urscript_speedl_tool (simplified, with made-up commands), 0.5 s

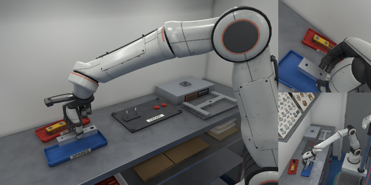R -254 454 669, 0 100 0, -56 0 83, 26, tips 22 43 176, 34 91 178, 9 90 178, -14 60 80, -31 59 72. Base. Camera 531, -1 40 92, 100 3 0

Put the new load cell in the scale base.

speedl(in_tool([-0.212, 0.037, -0.038, -0.01, -0.02, 0.00]), a=5)
rq_move(234)
set_thumb([0.000, 0.000, 0.000])
set_index([0.000, 0.000, 0.000])
set_middle([0.000, 0.000, 0.000])
set_ring([0.000, 0.000, 0.000])
set_little([0.000, 0.000, 0.000])
set_base([0.000, 0.000, 0.000])
